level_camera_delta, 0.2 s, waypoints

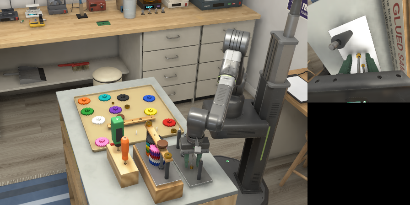R 188 1046 1163, 0 100 0, -100 0 -10, 36. Base. Camera 1084, 2 55 84, 100 -3 0

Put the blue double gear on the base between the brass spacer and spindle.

R500494500500500500500 B500500500
